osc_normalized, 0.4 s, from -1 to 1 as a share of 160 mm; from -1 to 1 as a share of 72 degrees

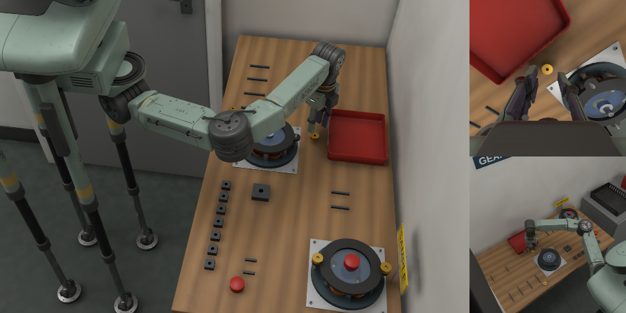R 752 125 66, 0 -1 -100, -62 -78 1, 37. Base. Camera 666 -957 1140, -10 65 -76, 99 15 0

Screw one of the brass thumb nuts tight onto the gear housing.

[0.004, 0.002, -0.064, 0.000, 0.000, 0.000, 0.39, 0.000, 0.000, 0.000]
